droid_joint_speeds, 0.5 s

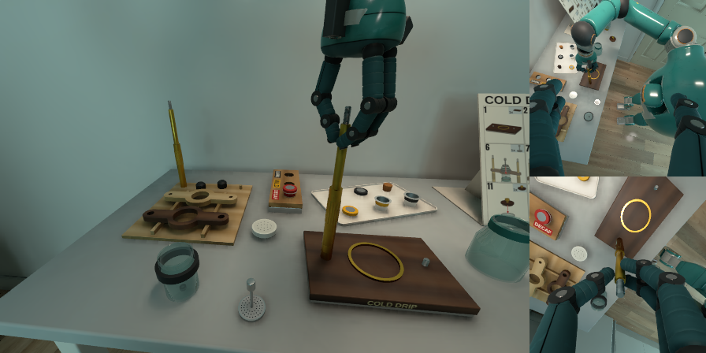R joints 84 55 -54 105 89 -101 -136, 456 -153 991, 1 1 -100, -92 -39 -1, 7, tips 0 -13 146, 12 11 147, -12 12 147. L joints 112 55 -29 77 -49 107 -101, 380 85 1381, -16 -67 -72, -98 5 17, 126, tips 0 75 145, 12 -74 147, -12 -74 147. Torso joints 469. Base. Head -9 24. Camera 199 -14 1053, 90 -14 -41, -15 -99 0

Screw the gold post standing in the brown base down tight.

[0.02, 0.01, -0.03, 0.00, 0.02, 0.02, -0.84, 1.00, 0.000, 0.013, -0.003, 0.000, -0.010, -0.002, 0.000, -0.011, 0.000, 0.00, 0.00, 0.00, 0.00, 0.00, 0.00, 0.00, 0.00, 0.000, 0.000, 0.000, 0.000, 0.000, 0.000, 0.000, 0.000, 0.000, 0.000, 0.000, 0.000, 0.000, 0.00, 0.00]
